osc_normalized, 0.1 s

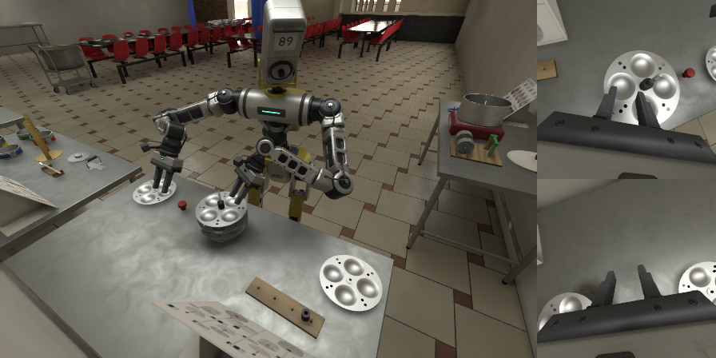R 485 -293 192, 54 -13 -83, -24 -97 0, 39. L 425 -26 172, 47 -39 -80, -63 -77 0, 34. Base. Camera 1003 310 740, -75 -28 -60, -34 94 -1

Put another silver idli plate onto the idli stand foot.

[0.000, 0.000, 0.000, 0.000, 0.000, 0.000, 0.29, 0.036, 0.141, -0.030, -0.002, 0.011, 0.113, 0.39, 0.000, 0.000, 0.000]
